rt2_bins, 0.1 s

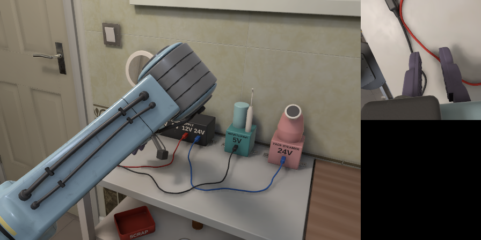R 611 97 67, 5 45 -89, 99 -12 0, 22. Base. Camera -16 -365 522, 81 41 -42, 45 -89 2

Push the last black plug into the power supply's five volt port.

0 121 136 127 128 127 142 178 128 128 128
